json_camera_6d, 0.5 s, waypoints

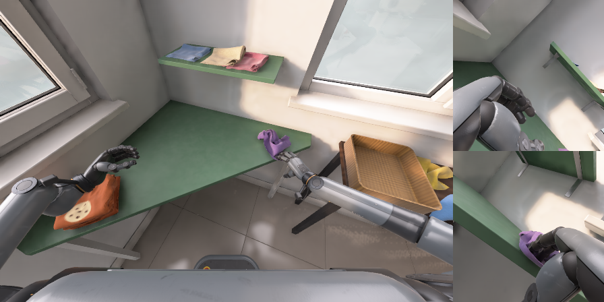R 282 77 758, -23 10 97, -30 -95 3, 86, tips 16 -5 124, 28 97 125, 6 98 125, -17 98 121. L -330 21 528, 95 -17 24, 29 73 -62, 34, tips 17 -21 124, 26 -72 125, 6 -72 124, -15 -72 121. Base. Head 0 50. Camera 1398, 0 -64 -77
{"right": {"position": [0.282, 0.077, 0.758], "rotation": [-0.927, 0.280, -0.249, -0.297, -0.954, 0.032], "gripper": 0.086, "thumb": [0.016, -0.005, 0.124], "index": [0.028, 0.097, 0.125], "middle": [0.006, 0.098, 0.125], "ring": [-0.017, 0.098, 0.121]}, "left": {"position": [-0.330, 0.021, 0.528], "rotation": [0.074, -0.662, -0.746, 0.288, 0.730, -0.619], "gripper": 0.034, "thumb": [0.017, -0.021, 0.124], "index": [0.026, -0.072, 0.125], "middle": [0.006, -0.072, 0.124], "ring": [-0.015, -0.072, 0.121]}, "base": [0.000, 0.000, 0.000], "head": [0.001, 0.881]}

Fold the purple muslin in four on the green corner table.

{"right": {"position": [0.279, 0.067, 0.756], "rotation": [-0.922, 0.288, -0.260, -0.294, -0.956, -0.015], "gripper": 0.063, "thumb": [0.016, 0.006, 0.124], "index": [0.027, 0.083, 0.125], "middle": [0.006, 0.084, 0.125], "ring": [-0.016, 0.085, 0.120]}, "left": {"position": [-0.330, 0.021, 0.528], "rotation": [0.074, -0.662, -0.746, 0.288, 0.730, -0.620], "gripper": 0.035, "thumb": [0.017, -0.022, 0.124], "index": [0.026, -0.073, 0.124], "middle": [0.006, -0.073, 0.124], "ring": [-0.015, -0.072, 0.120]}, "base": [0.001, 0.000, 0.000], "head": [0.001, 0.881]}
